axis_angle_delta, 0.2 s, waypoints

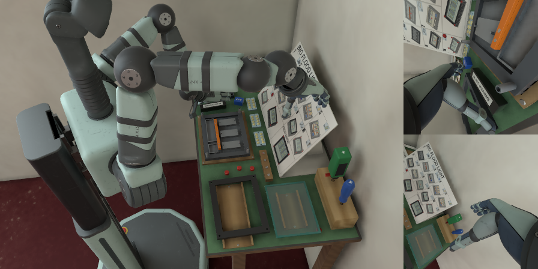R 496 -264 1223, 0 0 -100, 100 0 0, 81, tips 13 -10 103, 18 89 104, 3 90 105, -11 90 102. L 491 230 817, 16 48 -86, -95 32 0, 81, tips 13 29 91, 18 -108 92, 4 -108 93, -10 -109 90. Base. Camera 42 -710 1869, 24 59 -77, 88 -46 -8

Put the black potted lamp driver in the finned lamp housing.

right position: 0.0 0.0 0.0; rotation: -0.99 0.10 0.04 0.1
left position: 0.0 0.0 -0.2; rotation: 0.95 -0.33 -0.02 0.3; thumb: 0.0 0.0 0.0; index: 0.0 0.0 0.0; middle: 0.0 0.0 0.0; ring: 0.0 0.1 -0.1
base: 0.0 0.0 0.0
